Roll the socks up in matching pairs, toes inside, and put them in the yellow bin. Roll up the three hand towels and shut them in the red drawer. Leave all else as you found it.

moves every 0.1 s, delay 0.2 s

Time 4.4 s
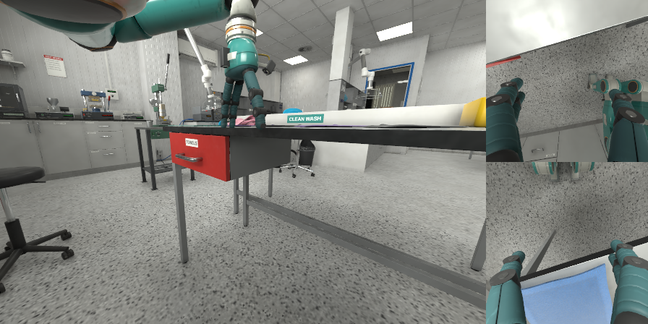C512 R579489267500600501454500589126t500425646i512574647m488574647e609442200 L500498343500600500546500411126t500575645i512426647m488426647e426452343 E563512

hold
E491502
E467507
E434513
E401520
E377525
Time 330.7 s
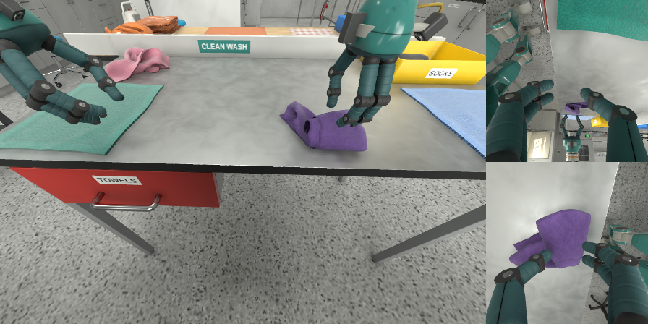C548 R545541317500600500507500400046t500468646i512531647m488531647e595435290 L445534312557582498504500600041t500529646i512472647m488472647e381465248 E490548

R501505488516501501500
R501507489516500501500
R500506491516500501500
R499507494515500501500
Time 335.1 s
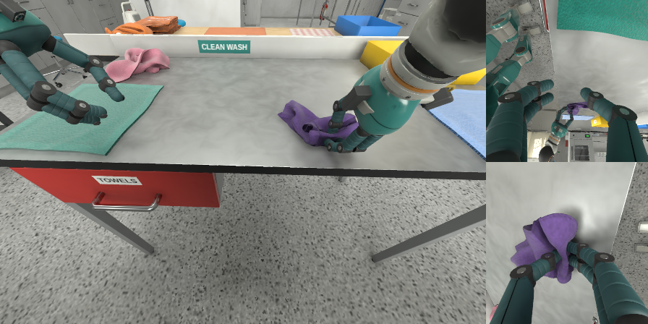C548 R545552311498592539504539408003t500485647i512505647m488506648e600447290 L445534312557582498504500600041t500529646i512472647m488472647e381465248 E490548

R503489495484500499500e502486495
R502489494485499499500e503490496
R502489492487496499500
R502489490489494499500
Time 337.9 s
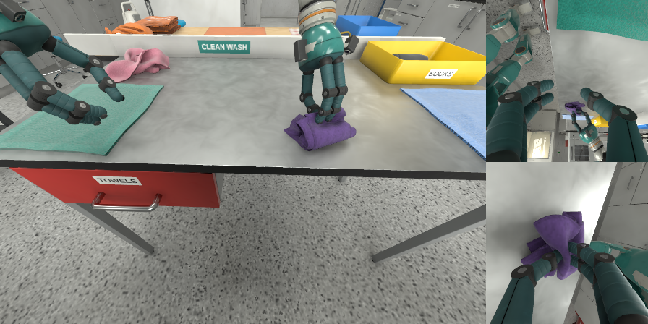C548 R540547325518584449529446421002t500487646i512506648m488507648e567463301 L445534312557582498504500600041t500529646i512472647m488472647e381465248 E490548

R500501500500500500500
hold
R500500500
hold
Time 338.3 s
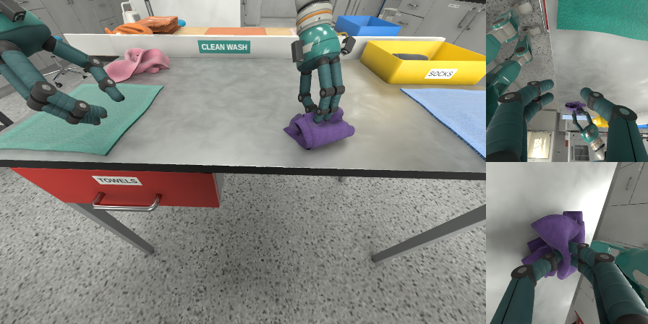C548 R540547326518584449528446421002t500487646i512506648m488507648e566464301 L445534312557582498504500600041t500529646i512472647m488472647e381465248 E490548

hold
R500499501t500514494i500490495m500489495
R500499501501500500500t500506496i500498497m500497497
R500499501t500494499i500511499m500510499
R500498501502500501500t500487500i500519499m500518499
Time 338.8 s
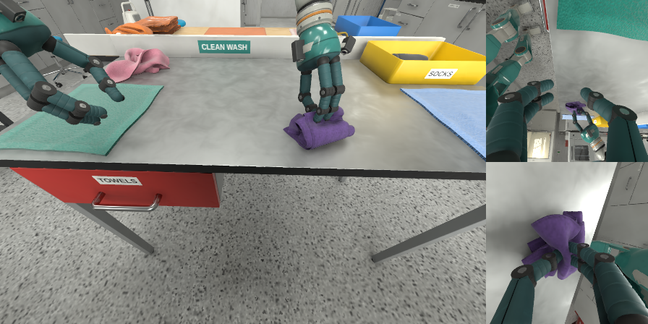C548 R540547326518584449528446421002t500487646i512506648m488507648e566464301 L445534312557582498504500600041t500529646i512472647m488472647e381465248 E490548

R499499502504500502500t500485500i500519499m500519499
R499499503507500502500i500513500e509486500
R499499504510500503500t500496500m500506500
R498498505513500505500i500501500m500501500
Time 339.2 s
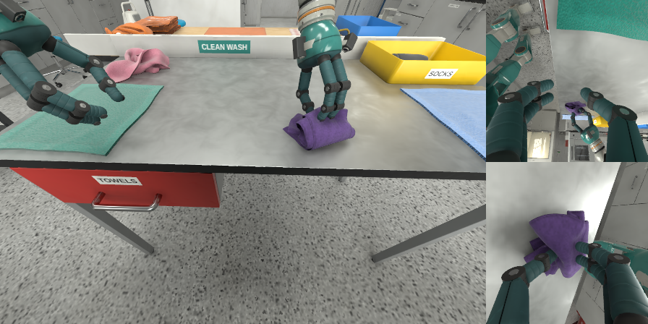C548 R540547326517587453529450418031t500475646i512523646m488523647e568462301 L445534312557582498504500600041t500529646i512472647m488472647e381465248 E490548

R499498505513500505500
R499498504512500504500
R499496503510500504500e513483496
R499494503509500503500
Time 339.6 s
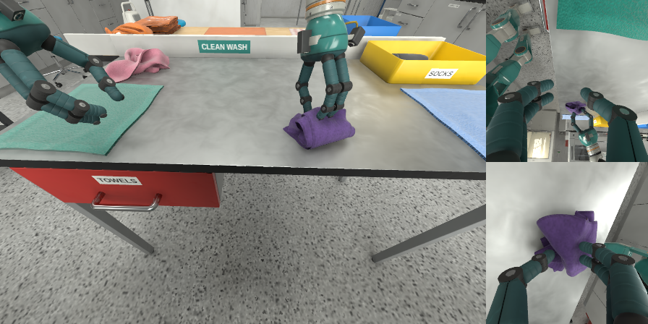C548 R539546329511595469532467411036t500473646i512526646m488527647e575454300 L445534312557582498504500600041t500529646i512472647m488472647e381465248 E490548

R500491503508500503500
R500490502507500503500
R500487502508500503500
R500487501508500502500
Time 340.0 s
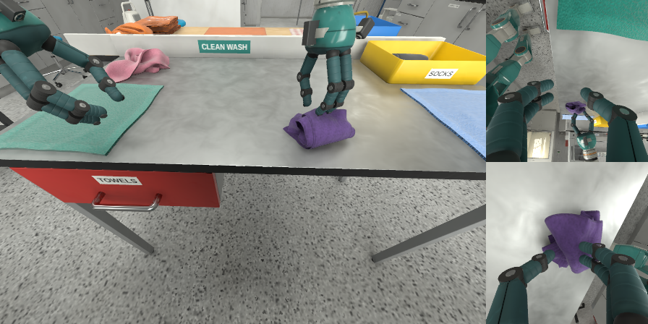C548 R539543330506598482533481408036t500473646i512526646m488526647e580447298 L445534312557582498504500600041t500529646i512472647m488472647e381465248 E490548

R500488500506500502500
R500491500504500502500
hold
R499499500
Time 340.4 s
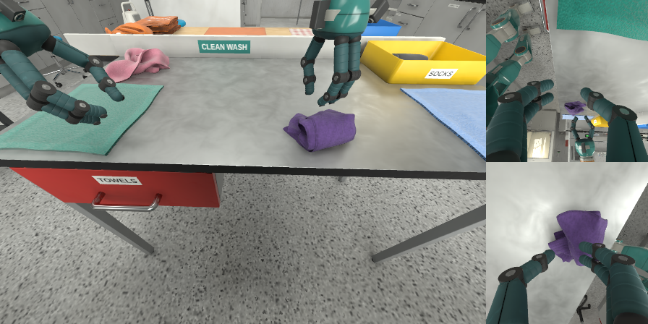C548 R538538330503600492534492406036t500473646i512526646m488526646e585441295 L445534312557582498504500600041t500529646i512472647m488472647e381465248 E490548

hold
hold
hold
R500501496501500500500t500492500i500509500m500508500
R500502492t500491500m500509500
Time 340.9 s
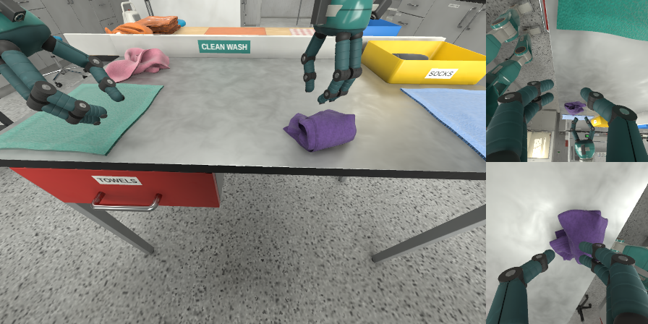C548 R538537330502600493534493406036t500473646i512526646m488526646e586440295 L445534312557582498504500600041t500529646i512472647m488472647e381465248 E490548

R500503488502501501500e504493497
R500504485503502501500m500504500e504492497
R500504485503502501500e505494497
R501505485503501501500e505495497
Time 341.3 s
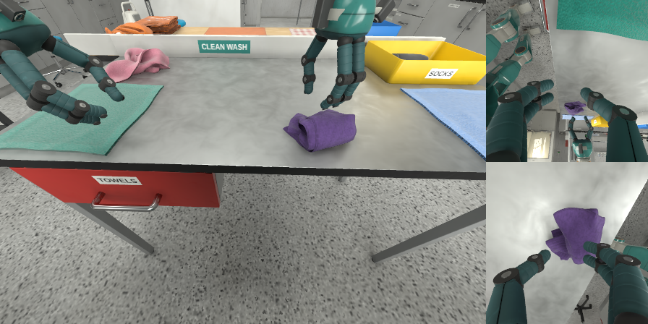C548 R538538327502600495533495406051t500465646i512533646m488534647e587439294 L445534312557582498504500600041t500529646i512472647m488472647e381465248 E490548

R501505487504501501500
R501505487505501501500
R503506487510501503500
R504506487514500504500e515496492
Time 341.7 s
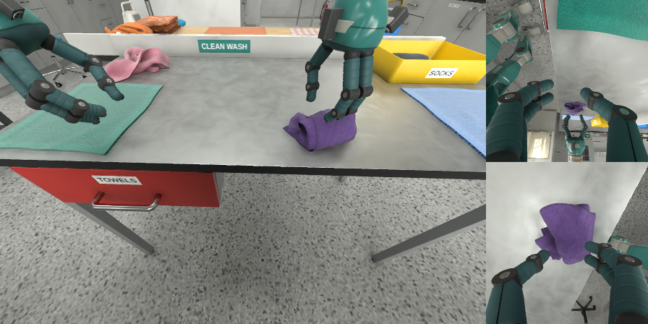C548 R538540321500600500531500405053t500464646i512535646m488535647e589436293 L445533312557582498504500600041t500529646i512472647m488472647e381464248 E490548

R505505488516500505500e521504492
R504506489516500505500e521510493
R503508492515500505500e518515496
R501507497513500505500e514516497
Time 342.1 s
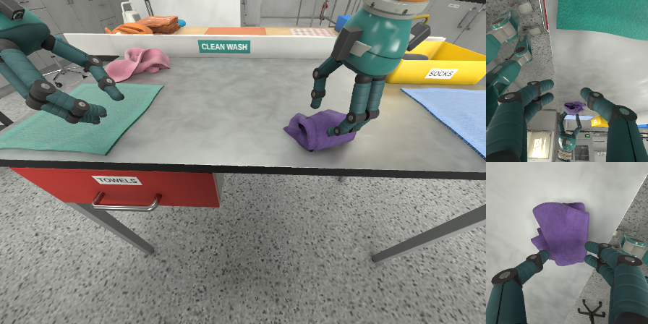C548 R539542316496599515530516406054t500464646i512535646m488535647e595435290 L445534312557582498504500600041t500529646i512472647m488472647e381465248 E490548

R500512499508500503500
R500512501
R500513502
R499511502
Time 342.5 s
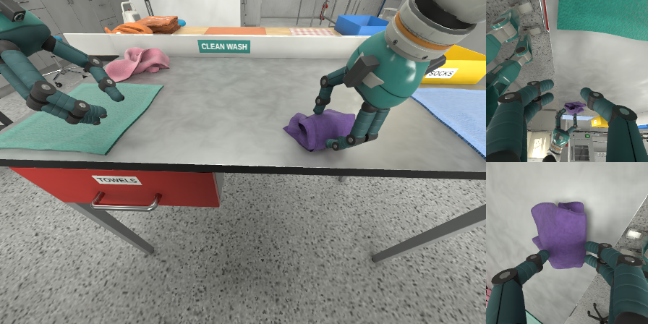C548 R540546313489593535528537412054t500464646i512535646m488535647e601441289 L445534312557582498504500600041t500529646i512472647m488472647e381465248 E490548

R499506501
hold
hold
Rt500504500i500496500m500496500
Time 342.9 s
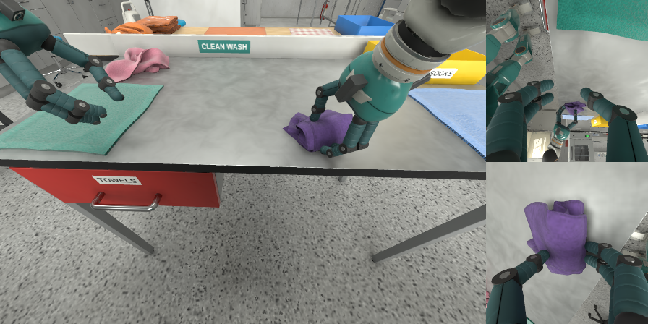C548 R540550314489593536528538412054t500464646i512535646m488535647e600445290 L445534312557582498504500600041t500529646i512472647m488472647e381465248 E490548

R500501500t500505500i500495500m500495500
R500502500t500505500
Rt500505500i500495500m500495500
R500501500t500505500i500495500m500495500
R501501500t500505500i500495500m500495500
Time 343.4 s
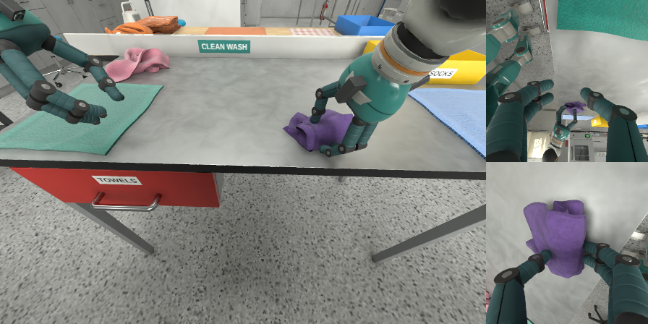C548 R540551314489593536528538412046t500468646i512531646m488531647e600445290 L445534312557582498504500600041t500529646i512472647m488472647e381465248 E490548

Rt500505500i500495500m500495500
R500502500t500505500i500495500m500495500
Rt500506500i500495500m500495500
Rt500506500i500495500m500495500
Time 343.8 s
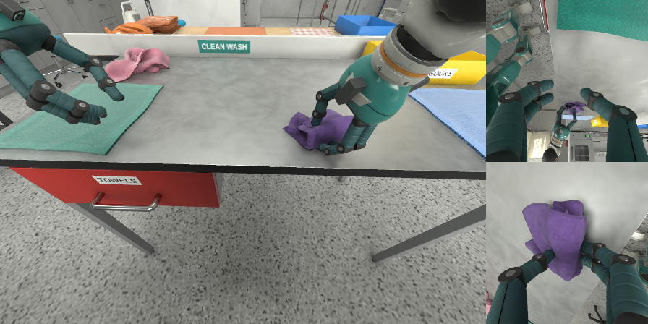C548 R540551314489593536528538412037t500472646i512527646m488527647e600446290 L445534312557582498504500600041t500529646i512472647m488472647e381465248 E490548

R500501500t500506500i500495500m500495500
R500502500t500506499i500495500m500495500
Rt500506499i500495500m500495500
R500502500t500506499i500495500m500495500
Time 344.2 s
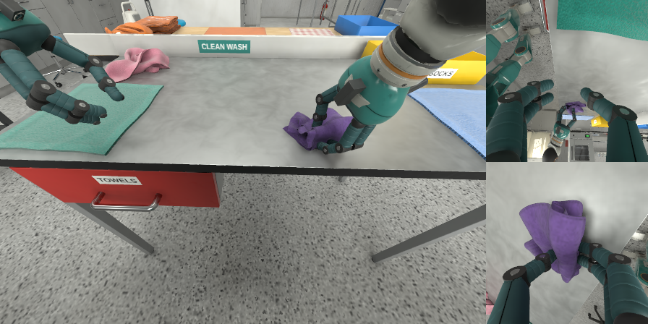C548 R540552314489593536528538412026t500478646i512521647m488521647e600446290 L445534312557582498504500600041t500529646i512472647m488472647e381465248 E490548

Rt500506500i500495500m500495500
R500502500t500503500i500495500m500495500
Rt500501499i500494500m500494500
R500502501i500494500m500494500
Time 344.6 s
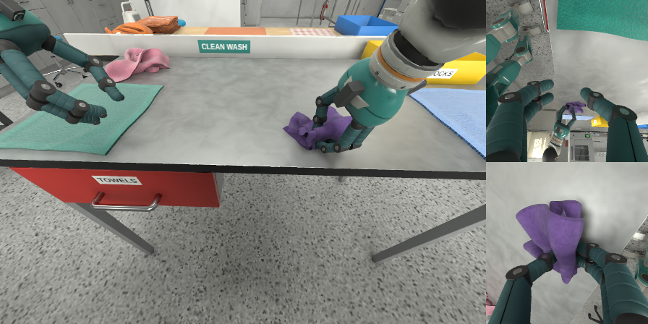C548 R540552314489593536528538412019t500481646i512518647m488517647e600446290 L445534312557582498504500600041t500529646i512472647m488472647e381465248 E490548

R499502502i500494500m500494500
R499501503i500493499m500493499
R499501503t500502499i500493499m500493499
R499501503i500493499m500492499
